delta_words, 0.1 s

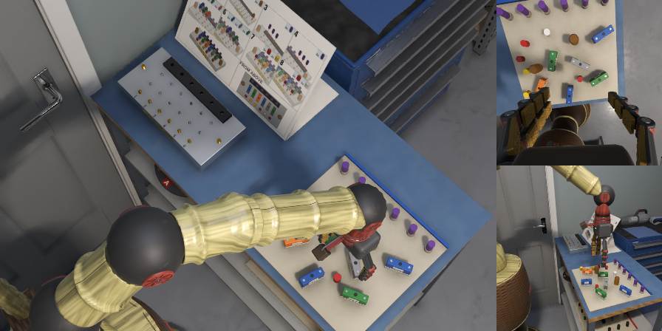R 161 1466 433, -1 100 0, 61 0 -79, 98. Camera 1658, -3 92 40, 100 3 0

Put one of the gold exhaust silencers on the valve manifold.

R right 28 down 33 away 25 tipright 1 close 40
